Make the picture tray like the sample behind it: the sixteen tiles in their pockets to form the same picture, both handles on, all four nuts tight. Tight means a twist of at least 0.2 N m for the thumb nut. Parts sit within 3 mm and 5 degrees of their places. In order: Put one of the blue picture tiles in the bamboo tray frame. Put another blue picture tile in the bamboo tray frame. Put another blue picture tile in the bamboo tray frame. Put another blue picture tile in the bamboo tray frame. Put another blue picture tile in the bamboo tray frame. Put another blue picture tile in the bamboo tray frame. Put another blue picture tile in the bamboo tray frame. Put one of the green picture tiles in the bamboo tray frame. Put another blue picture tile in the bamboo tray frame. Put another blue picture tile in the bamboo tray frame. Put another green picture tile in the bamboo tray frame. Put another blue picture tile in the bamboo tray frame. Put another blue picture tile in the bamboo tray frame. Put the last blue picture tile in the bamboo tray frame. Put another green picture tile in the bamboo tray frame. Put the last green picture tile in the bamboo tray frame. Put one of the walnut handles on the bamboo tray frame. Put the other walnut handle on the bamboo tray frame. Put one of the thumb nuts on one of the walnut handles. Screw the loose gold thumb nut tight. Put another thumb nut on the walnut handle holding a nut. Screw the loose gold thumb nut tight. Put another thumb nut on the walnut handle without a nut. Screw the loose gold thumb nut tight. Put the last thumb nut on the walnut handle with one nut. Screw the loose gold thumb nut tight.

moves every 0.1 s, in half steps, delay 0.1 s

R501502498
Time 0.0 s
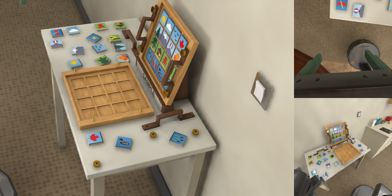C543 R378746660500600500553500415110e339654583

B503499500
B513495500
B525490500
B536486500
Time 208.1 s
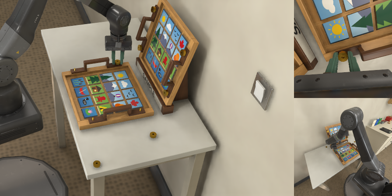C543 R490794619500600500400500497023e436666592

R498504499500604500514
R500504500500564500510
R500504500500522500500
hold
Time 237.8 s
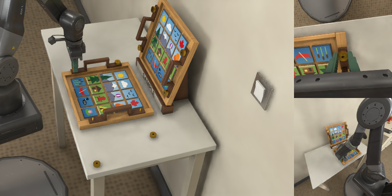C543 R446793603500600500478500598023e411652583

R500504500500610500500
R500504500500612500500
R500504500500612500500
R500504500500610500500
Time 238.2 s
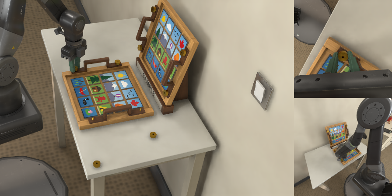C543 R446793603500600500559500580023e412652583

R500504500500610500500
R500504500500612500500
R500504500500612500500
R500504500498610499500
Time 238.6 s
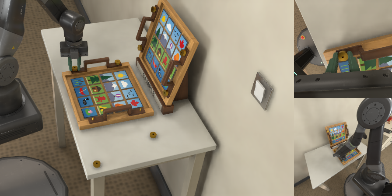C543 R446794603500600500600500508023e412652583

R500504500498610499500
R500504500500612500500
R500504500500612500500
R500504500500612500500
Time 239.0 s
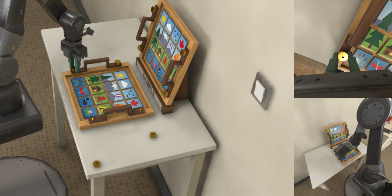C543 R445794603500600500571500430023e412652583

R500504500500612500500
R500504500500610500500
R500504500498610499500
R500504500498612499500
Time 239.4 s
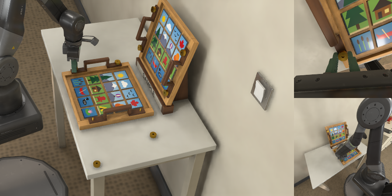C543 R445794603500600500494500400023e412652583

R500504500500612500500
R500504500500610500500
R500504500500610500500
R500504500500612500500
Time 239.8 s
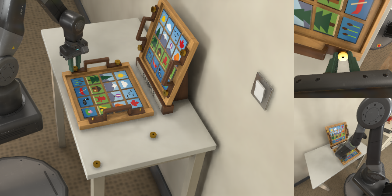C543 R445794603500600500421500439023e412652583

R500504500500612500500
R500504500500612500500
R500504500500604500515
R500504500500564500510
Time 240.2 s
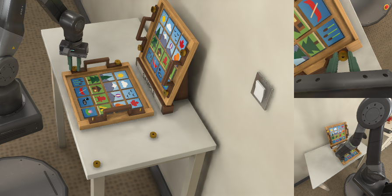C543 R446794603500600500402500520023e412652583

hold
hold
hold
hold
R499504497500492500500
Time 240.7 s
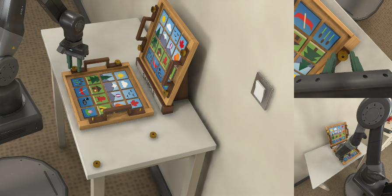C543 R446794603500600500407500537033e412652583

R499504497500454500500
R500504500500412500500
R500504500500394500500
R500504500500390500500
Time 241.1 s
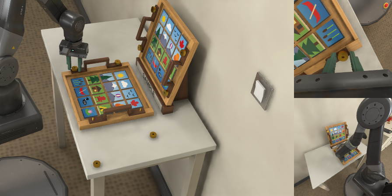C543 R446794603500600500400500503033e412652583

R500504500500390500500
R500504500500390500500
R498504499500390500500
R498504499500390500500
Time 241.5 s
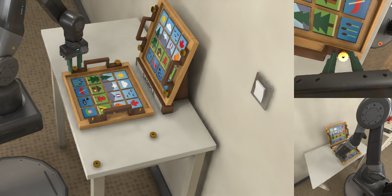C543 R446794603500600500432500427033e412652583

R500504500500390500500
R501504498500392500500
R501504498500392500500
R500504500500390500500
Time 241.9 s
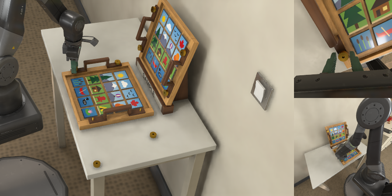C543 R446794603500600500509500400033e412652583

R500504500500390500500
R498504499500390500500
R498504499500390500500
R500504500500390500500
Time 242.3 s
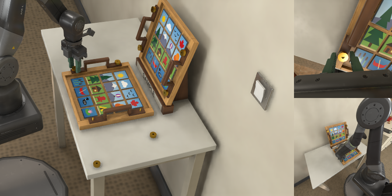C543 R446794603500600500581500441033e412652583

R501504498500390500500
R501504498500392500500
R500502500500392500500
R500502500500390500500
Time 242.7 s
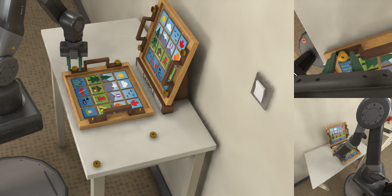C543 R446794603500600500598500521033e412652583

R498504499500390500500
R500504500500390500500
R500504500500390500500
R500504500500390500500
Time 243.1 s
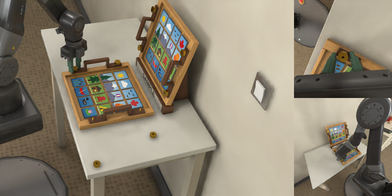C543 R446794603500600500549500587033e412652583

R498504499500390500500
R500504500500398500480
R501504498500438500500
R501504498502480501500
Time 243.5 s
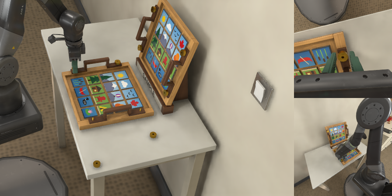C543 R446794603500600499469501595033e412652584

hold
hold
hold
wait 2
R500504500500546500500
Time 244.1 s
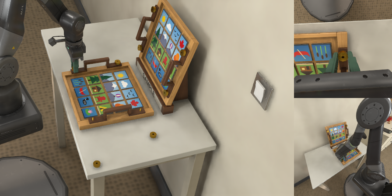C543 R446794603500600500461500592023e412652583

R500504500498594499500
R500504500498608499500
R500504500500608500500
R500504500500610500500
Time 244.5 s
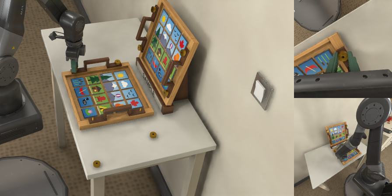C543 R446794603500600500516500599023e412652583

R500504500500610500500
R500504500498610499500
R500504500498610499500
R500504500500610500500
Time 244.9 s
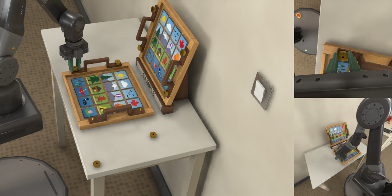C543 R446794603500600500584500554023e412652583

R500504500500610500500
R500504500500610500500
R500504500500610500500
R500504500500610500500
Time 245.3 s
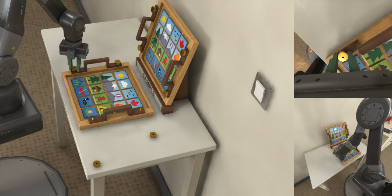C543 R445794603500600500596500472023e412652584

R500504500500610500500
R500504500500610500500
R500504500500610500500
R500504500500610500500
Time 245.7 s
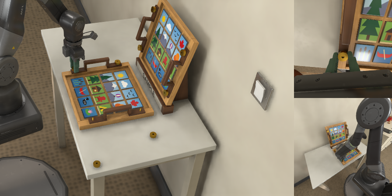C543 R445794603500600500543500410023e412652583

R500504500498610499500
R500504500498610499500
R500504500500608500500
R500504500500608500500
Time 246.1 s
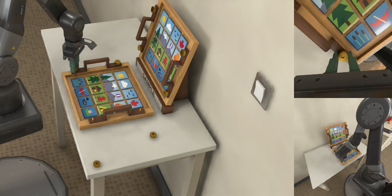C543 R445794603500600500460500408023e412652584

R500504500500610500500
R500504500500610500500
R500504500500610500500
R500504500500610500500
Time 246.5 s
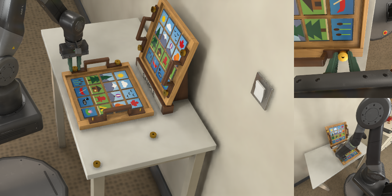C543 R445794603500600500405500468023e412652584

R500504500500602500514
R500504500500564500510
hold
hold
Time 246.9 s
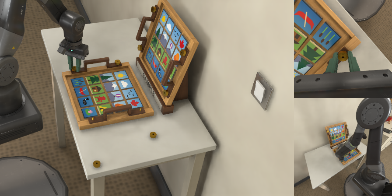C543 R446794603500600500407500536023e412652584

hold
hold
R498504499500492500500
R498504499500452500500
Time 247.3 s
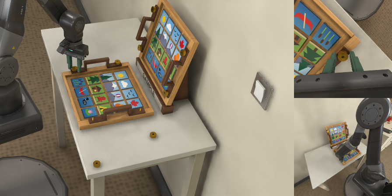C543 R446794603500600500407500537033e412652584

R501504498500410500500
R501504498500392500500
R500504500500388500500
R498502499500386500500
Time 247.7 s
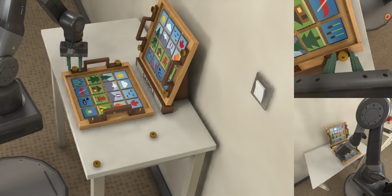C543 R446794603500600500402500481033e412652584

R500502500500386500500
R500504500500388500500
R500506500500388500500
R498504499500388500500
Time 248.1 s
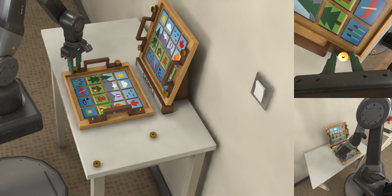C543 R446794603500600500452500412033e412652584

R499504497500388500500
R501504498500386500500
R500504500500386500500
R500504500500388500500
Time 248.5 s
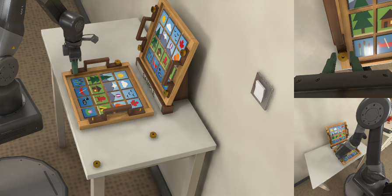C543 R446794603500600500536500407033e412652584

R500504500500388500500
R500504500500388500500
R498502499500386500500
R499502497500386500500
